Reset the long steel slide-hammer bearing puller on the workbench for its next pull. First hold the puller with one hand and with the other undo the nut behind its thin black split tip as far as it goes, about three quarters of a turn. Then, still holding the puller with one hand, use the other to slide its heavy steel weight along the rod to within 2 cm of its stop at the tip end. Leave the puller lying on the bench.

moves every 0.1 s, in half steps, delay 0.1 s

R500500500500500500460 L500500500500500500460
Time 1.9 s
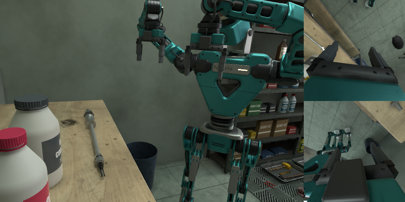C516 R499520478500600500409500541094e492480549 L543524414500600500591500459094e616481409

R496502497500504500460 L499504498501506502460
R488506493500510500460 L497510495505514506460
R477510485500522500465 L496518488508526512500
R469516478500532500500 L494526483511538517465
R459524471501542502500 L489536478512552525500
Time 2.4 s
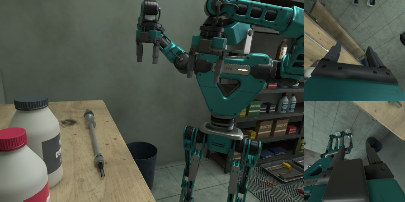C516 R495522474500600500416500554058e492478547 L542528412492599507581510443067e619487404

R447530466501552502500 L488544472514564533500
R438534460498560501500e501472462 L488552470511572541500e542576455
R433540455498566501500 L485556470509578549500e545582460
R431542456501570502500 L485558470503580556500
R431544456501570502500 L485558470497578562500
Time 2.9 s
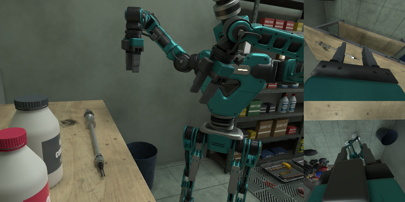C516 R478532463500600501460499592050e491471535 L539542404465588531516538409050e630509392

R433548455499570503500e478500442 L484558472493572566500
R434550457499570503500e472512443 L483558475488568571500
R437552458498570501500e477510440 L484560477483562573500
R439552459498568501500e482508437 L487558478479556575500
R443554461499566503500e474522444 L487558482476550579500
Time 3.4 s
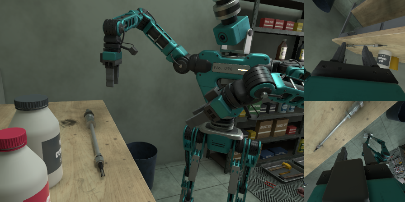C516 R460546452499600502526498596050e485473517 L535558397439560552441509420050e637538392

R446560464499566503500e473530446 L485558487475544580500
R450564467498566501500e481526443 L484556490470536579500e480596541
R458564469498562501500e487522442 L487554491469530578500e473588545
R468562476498556501500e486528453 L491552495471522572500e469566542
R476558483498550501500e483534470 L491544500475516566500e470546535
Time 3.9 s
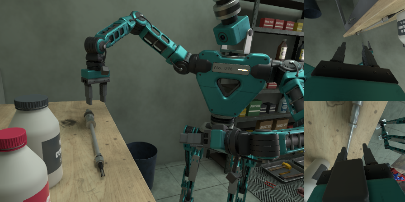C516 R447563443499600502576499565050e480480502 L531574394426524563436443448050e631562402

R484552490498544501500e485528478 L490536503478510555500
R490544494499534503500e493518481 L493530504482506545500
R496534496499526503500 L495522503485504537500
R499524498500518500500 L496516502488502526500
R500514500500512500500 L498510501494500514500
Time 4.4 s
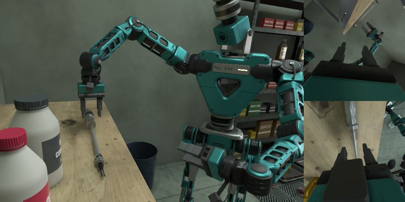C516 R445575441499600502592500538050e478486497 L529581395425504565463415463050e624567408

R500506500 L498506501496500506500
L500502500
hold
hold
R503526501500500500484
R504556503
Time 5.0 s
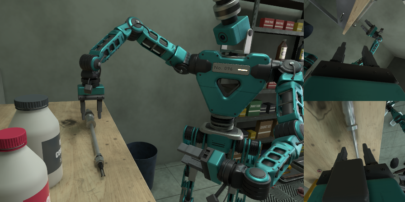C516 R445576441499600502593500536050e477487496 L529582395424503565466413464050e623567409

R502568504
R501562502
R501546502
R500530500
R500514500
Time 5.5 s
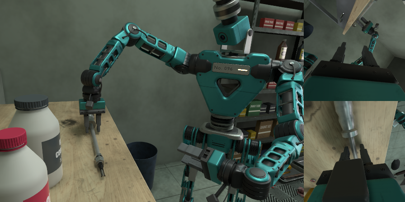C516 R445592442499600502593500536034e475493492 L529582395424503565465413464050e623567409

hold
R502500499500500500466
hold
R500502500
hold
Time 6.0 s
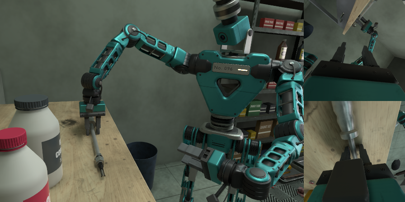C516 R446593442499600502593500536022e475494492 L529582395424503565465413464050e623567409

hold
hold
hold
hold
R503492501496500497500
R503484501494500496500
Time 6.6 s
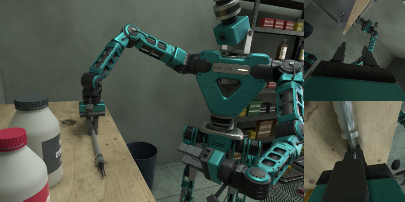C516 R445593442500600501593500537015e475494493 L529582395424503565465413464050e623567409

R504482500495498498500
R506482499496496500500
R512484501496494500500
R515484504497490499500
R519486506497488499500
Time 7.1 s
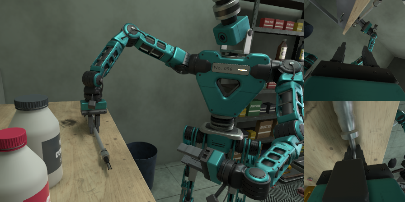C516 R448591443502600497591500542015e474492497 L529582395424503565465413464050e623567409

R523490511500484500500
R525492514501482502500
R526486516501480502500
R527484518500480500500
R527486518500480500500
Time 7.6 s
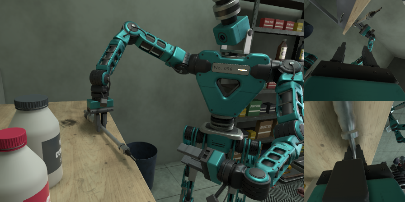C516 R454590446502600497582500557015e475490503 L529582395424503565465413464050e623567409

R525490519503480501500
R525490519503480501500
R522492518501482502500
R519492515501484502500 L500500504500500500494
R513492513500488500500 L489504514
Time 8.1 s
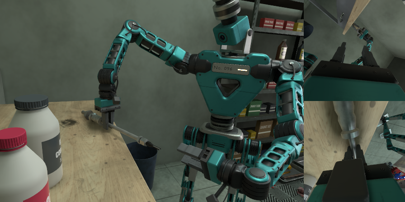C516 R460590451502600498570500572015e475488507 L529582395424503565465413464050e623567409

R510492511500490500500 L477510525
R509492509 L472512529
R505492506500496500500 L475512526
L487506515
hold
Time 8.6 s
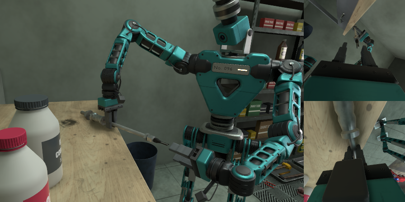C516 R462590453503600498565500576015e475487510 L523585401425503566465413464044e620569412

L502500499
hold
hold
L501498502
hold
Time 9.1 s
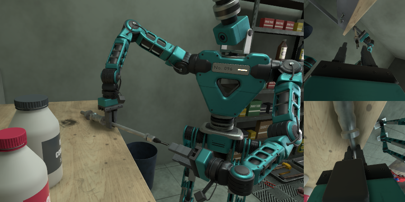C516 R462590453503600498565500576015e475487510 L523585401424503565465413464044e620569412

R503492501 L494496505500500500494
L483492515499500498500
L468488529496500497500
L455488540496500497500
L451490545498500496500
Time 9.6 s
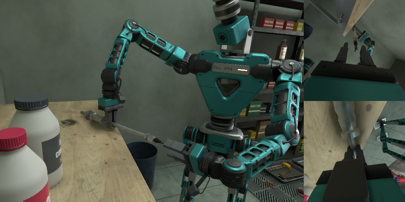C516 R462590454503600498565500576015e475487510 L516583407425506565464413466038e616569414

L455494540
L463498534e476492510
L469500529e479492508
L478500522
L485500514
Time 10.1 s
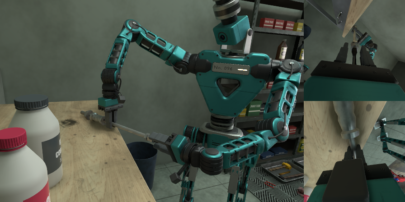C516 R462590454503600498565500576015e475487509 L505582416425507565463414466038e610568417

L493500508
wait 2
L502500499500500500462
hold
L500498500
hold
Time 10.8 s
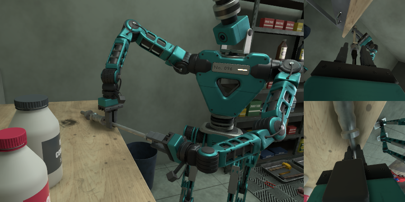C516 R462590454503600498565500576015e475487509 L504582417425507565463414466034e609568417

L501498502
hold
hold
hold
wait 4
L503498501511500490500
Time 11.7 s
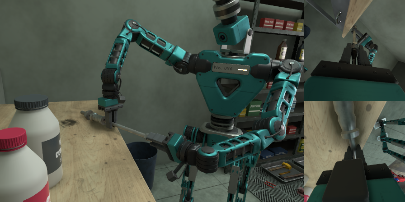C516 R462590454503600498565500576015e475487510 L504582417425506565463414466023e609568417

L503498501523498480500
L503498501542496463500
L501498502559496448500
L500498500570494439500
L500498500574494434500e505492488
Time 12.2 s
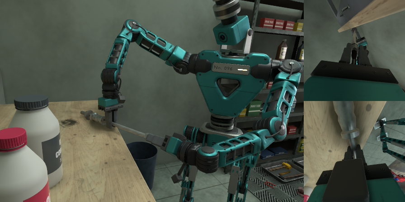C516 R462589454503600498565500576015e475487510 L504582417425506566439457434023e609567417

L500498500578492432500
L500500500579492430500
L500498500577492431500
L500500500577492431500e505490491
L500500500577492431500
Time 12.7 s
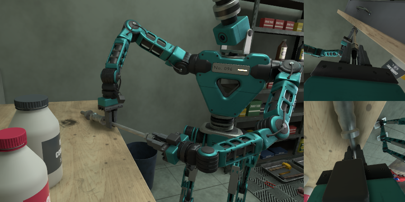C516 R462589453503600498566500575015e475487510 L504582417425506566446552434023e610566414

L500500500577492431500
L500500500577492431500
L499500498577492431500e504490489
L499500498576492429500
L499500498578492428500
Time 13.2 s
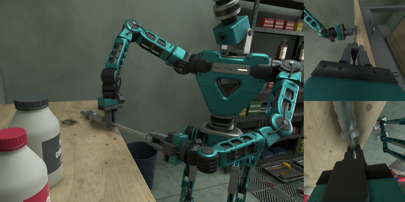C516 R462590453503600498566500575015e475487510 L504582417425506566503600494023e610564412

L500502500576492429500
L502502499576492429500
R503492501500498500500 L502502499576492429500e503502501
L500502500576492429500
L500502500575492431500
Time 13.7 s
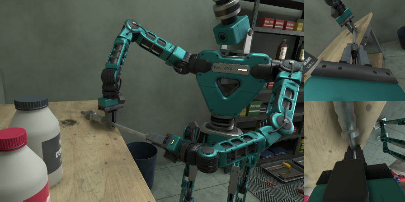C516 R462590454502600498566500575015e475487509 L504582417425506566557556560023e611563412

L500500500574494432500e501500497
L499500498569494437500
L502500499563494442500
L502500499555494448500e503500501
L502500499547496455500
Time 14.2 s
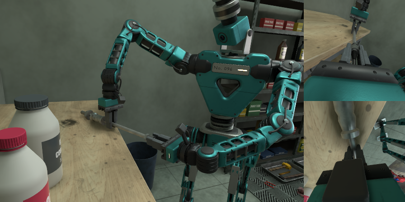C516 R462590454503600498565500576015e475487509 L504582417425506566563475574023e611563412

L500502500538496463500
L500502500531496471500
L500500500522498478500
L500500500514498484500
L503500501507498492500
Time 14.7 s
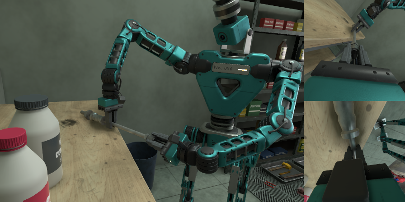C516 R462589453502600498565500576015e475487509 L504582417425506566551441563023e611563412

hold
L500500500499500498500
hold
hold
L500498500499500498511
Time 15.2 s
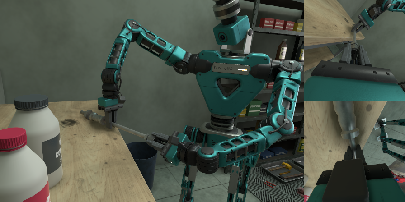C516 R462589454502600498565500576015e475487509 L504582417425506566550440563023e611563412

hold
hold
hold
L503500501501498502500
L503500501507490510500
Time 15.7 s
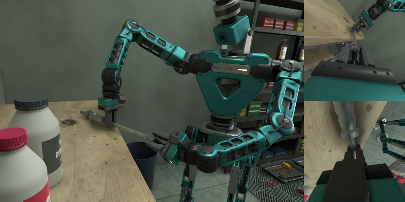C516 R462590454502600498565500576015e475487509 L504582417424506565549440563034e611563412

L501498502516482519500e522550527
L497498504518478522500
L494500505519478524500
L491500509519478524500
L488500512518478522500
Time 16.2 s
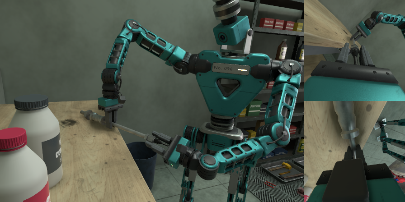C516 R462590454502600498565500576015e475487509 L503582418415480548549440563034e615576422

L488500512512486514500
L487500515
L490498512
hold
hold
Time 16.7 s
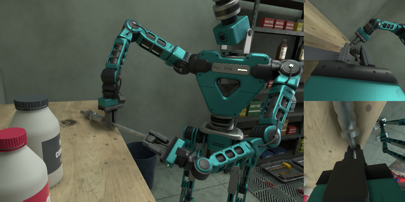C516 R462590454502600498565500576015e475487509 L500583421413472541549440563034e613579427

L502500499500500500466
hold
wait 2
L501498502
hold
hold
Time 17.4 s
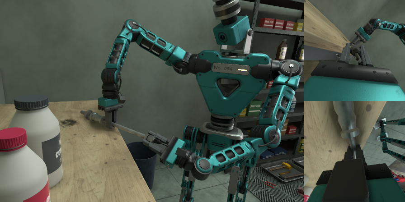C516 R462590454502600498565500576015e475487510 L500583420413473541549440563028e613579427

hold
R502500499500500500540
hold
hold
hold
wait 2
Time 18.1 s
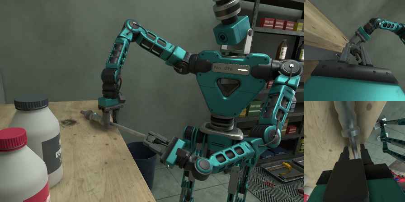C516 R462589453502600498565500576046e475487509 L500583421413472541549440563028e613579427

hold
hold
R496502504499500498500
R487502511496500497500
R476502523493500495500 L500498500497502504500
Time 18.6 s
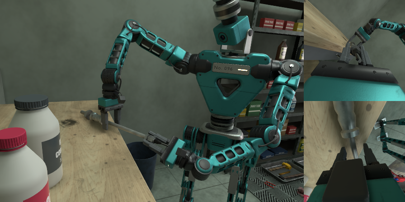C516 R461590454503600497565500576055e474489512 L500583421413473541549440563028e613579427

R461502535490500489500 L500496500494502505500
R453504541488502486500 L500496500493500508500
R454504543488502486500 L501498502491500509500
R458502541489500487500 L500498500492500506500
R463502534490500489500
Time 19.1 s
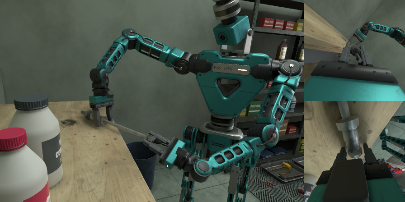C516 R450591464514598487566500575055e472501529 L501583421415470544553448567028e610577428

R472502525494500492500 L500498500500500500500
R481502516495500494500 L500498500
R489500510
hold
hold
